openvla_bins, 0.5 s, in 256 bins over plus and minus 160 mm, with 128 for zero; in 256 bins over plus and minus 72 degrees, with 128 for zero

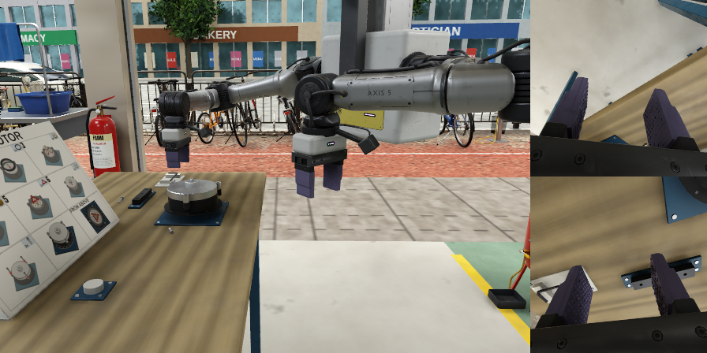R -264 -47 1229, 1 96 27, -19 27 -94, 62. L 103 19 769, 1 96 27, -79 18 -59, 60. Base. Camera 399, -1 -96 -27

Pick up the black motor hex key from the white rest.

107 119 178 129 194 147 169 128 128 128 128 128 128 162 128 128 128
